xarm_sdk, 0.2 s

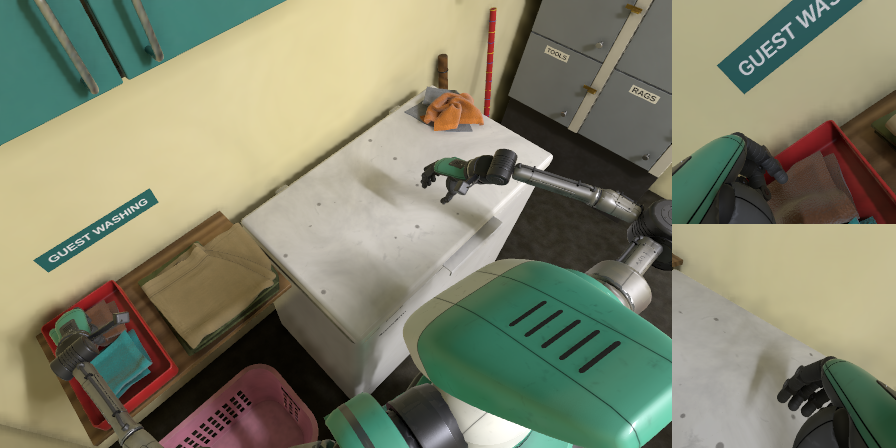R 495 -302 1001, 11 14 -98, 99 12 12, 49, tips 15 15 124, 21 79 125, 4 79 125, -13 80 122, -28 82 110. L 639 598 945, 23 2 -97, -95 -21 -23, 27, tips 15 -18 124, 16 -76 125, 6 -44 74, -10 -40 66, -22 -40 59. Base. Camera 5 263 1906, 50 -26 -83, -52 -85 -4
right.set_servo_cartesian([495.4, -302.5, 1000.8, 172.9, -7.3, 97.8])
right.set_gripper_position(435)
right.move_thumb(14.5, 14.9, 124.4)
right.move_index(21.0, 79.0, 125.3)
right.move_middle(4.0, 79.0, 125.5)
right.move_ring(-12.8, 79.6, 121.5)
right.move_little(-28.0, 81.8, 109.5)
left.set_servo_cartesian([638.8, 597.5, 945.3, -166.5, -1.6, -77.6])
left.set_gripper_position(239)
left.move_thumb(15.2, -17.9, 124.4)
left.move_index(15.5, -76.1, 125.3)
left.move_middle(5.8, -43.6, 74.0)
left.move_ring(-9.5, -39.9, 65.7)
left.move_little(-21.6, -39.6, 58.9)
base.move(0.0, 0.0, 0.0)

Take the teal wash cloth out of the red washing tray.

right.set_servo_cartesian([494.7, -302.5, 1001.2, 172.8, -7.4, 97.8])
right.set_gripper_position(437)
right.move_thumb(14.6, 15.5, 124.4)
right.move_index(21.0, 79.2, 125.3)
right.move_middle(4.0, 78.8, 125.5)
right.move_ring(-12.7, 79.8, 121.5)
right.move_little(-28.0, 81.2, 109.5)
left.set_servo_cartesian([651.2, 596.6, 931.9, -167.5, -0.3, -76.7])
left.set_gripper_position(241)
left.move_thumb(15.3, -16.9, 124.4)
left.move_index(14.6, -76.1, 125.3)
left.move_middle(6.1, -43.7, 75.0)
left.move_ring(-9.6, -39.9, 65.7)
left.move_little(-21.5, -39.6, 59.0)
base.move(0.0, -0.3, 0.0)
